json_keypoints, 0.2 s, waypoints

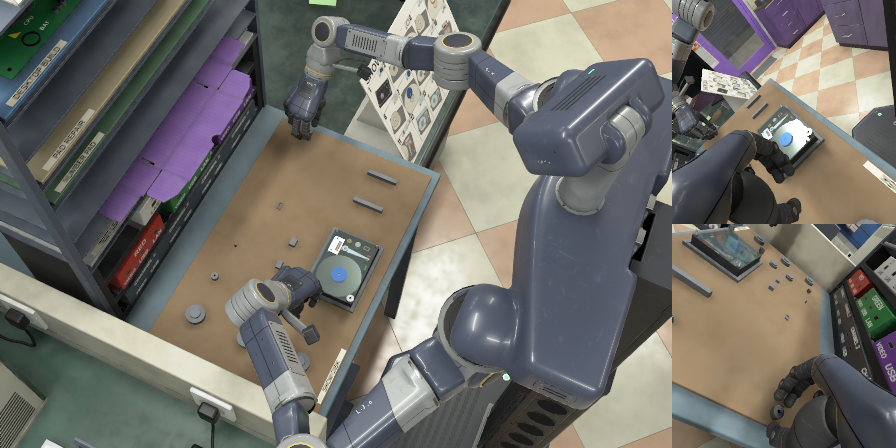R 596 -288 907, 0 1 -100, 11 99 0, 24, tips 15 27 124, 23 66 125, 6 66 125, -10 40 66, -22 39 60. L 398 148 984, 0 0 -100, 18 98 0, 24, tips 15 -27 124, 24 -66 125, 7 -66 125, -10 -40 66, -21 -39 60. Base. Camera 129 654 2359, 18 -45 -88, -91 -42 3
{"right": {"points": [596.3, -288.1, 1026.8, 593.3, -309.4, 906.7, 598.3, -265.6, 906.9], "thumb": [15.2, 27.0, 124.2], "index": [23.3, 65.9, 125.1], "middle": [5.9, 66.1, 125.0], "ring": [-9.8, 40.3, 66.5], "little": [-21.5, 38.9, 59.7]}, "left": {"points": [398.7, 148.1, 1103.7, 402.3, 170.1, 983.8, 394.3, 126.8, 983.7], "thumb": [15.3, -27.3, 124.0], "index": [24.3, -66.4, 125.2], "middle": [6.6, -66.2, 124.7], "ring": [-9.8, -40.2, 66.0], "little": [-21.0, -38.9, 59.8]}, "base": [0.0, 0.0, 0.000]}

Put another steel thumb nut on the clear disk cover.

{"right": {"points": [596.1, -287.6, 1023.9, 593.3, -308.9, 903.8, 598.3, -265.2, 904.0], "thumb": [15.4, 26.9, 124.2], "middle": [6.0, 65.7, 125.0], "ring": [-9.8, 40.3, 66.6], "little": [-21.3, 38.9, 59.8]}, "left": {"points": [398.5, 148.1, 1103.6, 402.1, 170.1, 983.7, 394.2, 126.7, 983.6], "thumb": [15.6, -26.7, 124.0], "index": [24.2, -66.3, 125.2], "middle": [6.3, -66.7, 124.7], "ring": [-9.9, -40.3, 65.2], "little": [-20.8, -38.8, 59.8]}, "base": [0.0, 0.2, 0.000]}
